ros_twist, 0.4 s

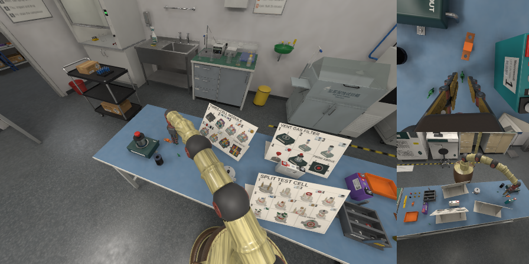R 669 542 56, 0 0 -100, 100 2 0, 27. Base. Camera 57 217 917, 64 15 -75, 22 -97 0

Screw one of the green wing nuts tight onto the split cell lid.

twist: {linear: {x: -0.001, y: 0.002, z: -0.018}, angular: {x: -0.01, y: 0.00, z: -0.02}}
gripper: {position: 0.027}
cmd_vel: {linear: {x: 0.000, y: 0.000}, angular: {z: 0.000}}
